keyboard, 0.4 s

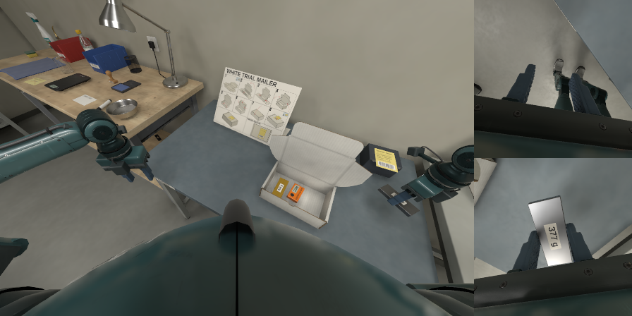R 508 461 223, -2 100 5, 92 0 39, 40. L -315 435 284, -1 100 0, 99 1 10, 52. Base. Head 0 50. Camera 599, 0 77 64, 100 0 0

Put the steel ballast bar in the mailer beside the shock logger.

R> a79 r32 s24 e16 x40
